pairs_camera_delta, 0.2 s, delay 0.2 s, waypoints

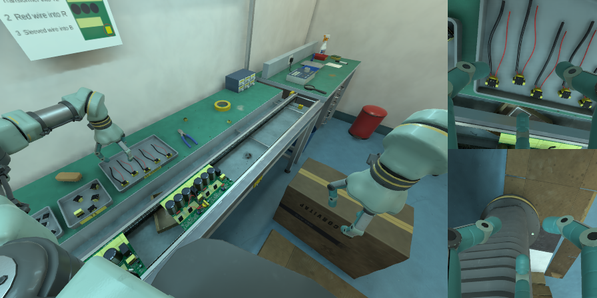R 301 161 412, 0 72 69, 51 59 -63, 55, tips 0 -36 147, 30 17 147, -31 18 147. L -428 22 700, -2 72 69, -6 -69 72, 85, tips 0 51 147, 43 -25 147, -44 -25 147. Base. Head 22 42. Camera 680, 0 -72 -69

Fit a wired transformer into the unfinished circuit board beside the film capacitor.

R: position x=+1 y=+0 z=+0 rotation rx=-0.7 ry=+0.2 rz=-0.2 grip=+1 thumb thumb_x=+0 thumb_y=-2 thumb_z=+0 index index_x=+0 index_y=+1 index_z=+0 middle middle_x=+0 middle_y=+0 middle_z=+0 | L: position x=+17 y=+24 z=+7 rotation rx=+0.0 ry=+0.1 rz=+0.1 grip=-44 thumb thumb_x=+0 thumb_y=-24 thumb_z=+0 index index_x=-20 index_y=+11 index_z=+0 middle middle_x=+21 middle_y=+11 middle_z=+0 | base forward=+0 left=+0 turn_left=+0.0 | head pan=-0.1 tilt=+0.0
